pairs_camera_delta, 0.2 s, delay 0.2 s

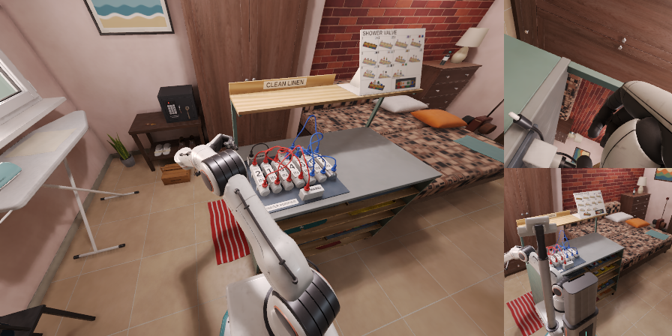R -74 -91 949, 96 13 26, -9 -72 69, 17, tips 24 40 154, 24 94 157, 9 62 105, -14 57 94, -31 55 84. Base. Head -15 43. Camera 1542, 0 -73 -68

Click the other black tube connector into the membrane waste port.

position x=-19 y=+2 z=+4 rotation rx=-3.2 ry=-6.1 rz=+3.3 grip=+1 thumb thumb_x=+0 thumb_y=+0 thumb_z=+0 index index_x=+0 index_y=+0 index_z=+0 middle middle_x=+0 middle_y=+0 middle_z=+0 ring ring_x=+0 ring_y=+0 ring_z=+0 little little_x=+0 little_y=+0 little_z=+0 | base forward=+0 left=+0 turn_left=+0.0
